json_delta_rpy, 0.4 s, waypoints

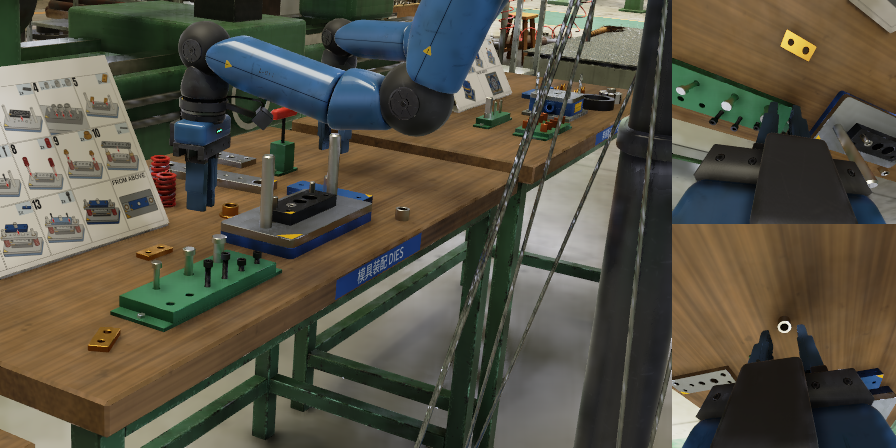R 529 -466 53, -1 1 -100, -97 24 1, 37. L 509 181 102, 0 0 -100, 4 -100 0, 19. Base. Camera -127 1456 529, 30 -90 -30, -94 -33 7

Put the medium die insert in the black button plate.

{"right": {"position": {"x": -1.4, "y": -0.7, "z": -26.2}, "rotation": {"roll": -0.6, "pitch": -0.7, "yaw": -0.5}}, "left": {"position": {"x": -0.2, "y": 0.4, "z": 0.0}}}
